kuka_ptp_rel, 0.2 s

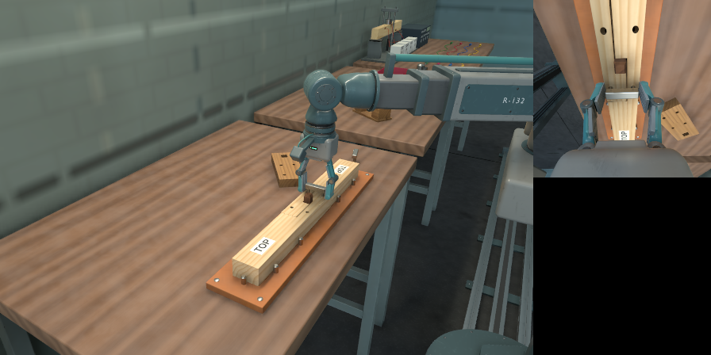R joints -35 92 37 63 0 -92 -55, 509 322 68, 0 0 -100, 100 0 0, 54. Torso joints 645. Camera 182 1088 522, 46 -76 -46, -86 -51 0

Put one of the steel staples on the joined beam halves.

PTP_REL {A1 0.00, A2 -0.06, A3 0.1, A4 0.1, A5 0.00, A6 0.05, A7 0.00}
GRIP(64.7)
